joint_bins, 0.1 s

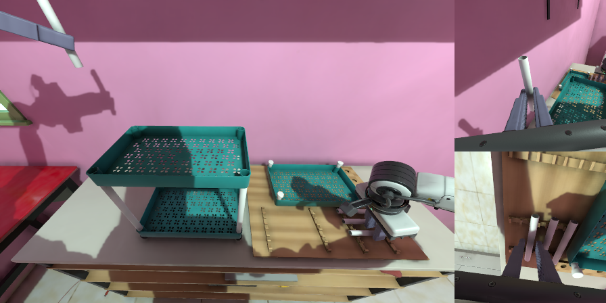R joints 90 75 -107 121 -116 94 -40, 356 -444 42, -1 -42 -91, 100 -1 0, 24. L joints 116 74 -77 84 130 -73 150, 522 317 496, 57 -71 -42, -78 -63 0, 13. Torso joints 299. Base. Head 0 40. Camera 155 0 518, 77 0 -64, 0 -100 0

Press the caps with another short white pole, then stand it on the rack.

126 127 127 127 126 125 129 48 128 128 128 128 128 128 128 0 128 128 128 128 128 128
